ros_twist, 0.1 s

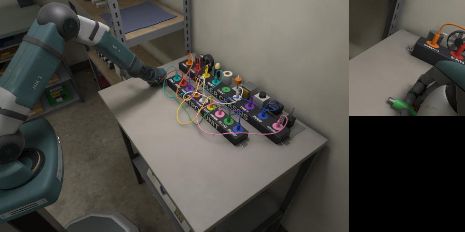R 591 394 846, -2 36 -93, 99 16 4, 0, tips 18 36 105, 19 56 107, 7 43 68. Base. Camera 349 -540 1537, 23 69 -69, 92 -38 -8

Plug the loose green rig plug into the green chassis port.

twist: {linear: {x: -0.005, y: -0.003, z: 0.008}, angular: {x: 0.00, y: 0.00, z: 0.00}}
gripper: {position: 0.000}
thumb: {thumb_x: 0.000, thumb_y: 0.000, thumb_z: 0.000}
index: {index_x: 0.000, index_y: 0.000, index_z: 0.000}
middle: {middle_x: 0.000, middle_y: 0.000, middle_z: 0.000}
cmd_vel: {linear: {x: 0.000, y: 0.000}, angular: {z: 0.00}}
